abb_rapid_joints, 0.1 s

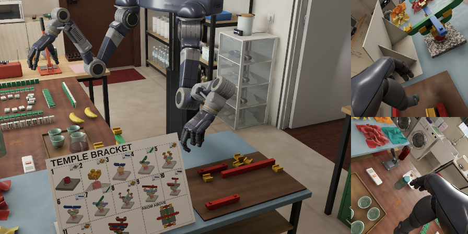R joints 12 45 4 104 7 -113 -11, 521 -280 319, 0 0 -100, 100 0 0, 96, tips 15 -12 123, 21 106 124, 4 106 125, -13 107 122, -28 104 102. L joints 43 35 22 82 24 -103 -67, 408 518 162, 0 0 -100, -98 21 0, 39, tips 15 -20 124, 24 -74 125, 6 -74 125, -10 -41 66, -21 -39 60. Torso joints 686. Base. Camera 1340 1281 837, -67 -61 -42, -68 73 1
T_ROB_R: MoveAbsJ [11.5,45.0,4.3,104.0,6.9,-112.8,-10.7], vmax, fine, tool0;
T_ROB_R: g_MoveTo 96.0;
T_ROB_R: Set_thumb [14.9,-12.0,123.1];
T_ROB_R: Set_index [21.1,105.6,124.2];
T_ROB_R: Set_middle [3.9,106.2,125.3];
T_ROB_R: Set_ring [-12.6,106.7,121.6];
T_ROB_R: Set_little [-28.2,104.4,102.2];
T_ROB_L: MoveAbsJ [42.9,34.6,22.3,82.4,24.1,-103.2,-66.9], vmax, fine, tool0;
T_ROB_L: g_MoveTo 39.1;
T_ROB_L: Set_thumb [14.5,-19.6,124.4];
T_ROB_L: Set_index [23.6,-73.6,125.3];
T_ROB_L: Set_middle [6.1,-73.8,125.3];
T_ROB_L: Set_ring [-10.0,-40.5,65.6];
T_ROB_L: Set_little [-21.1,-38.8,59.7];
Set_torso [685.9];
Set_base [0.0,0.0,0.0];

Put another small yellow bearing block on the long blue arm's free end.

T_ROB_L: MoveAbsJ [49.7,36.6,21.3,72.7,25.5,-104.6,-80.9], vmax, fine, tool0;
T_ROB_L: g_MoveTo 39.0;
T_ROB_L: Set_thumb [14.6,-19.5,124.4];
T_ROB_L: Set_index [23.5,-73.9,125.3];
T_ROB_L: Set_middle [6.1,-73.6,125.3];
T_ROB_L: Set_ring [-10.1,-40.7,65.2];
T_ROB_L: Set_little [-20.8,-38.7,59.7];
Set_base [0.1,0.0,0.0];
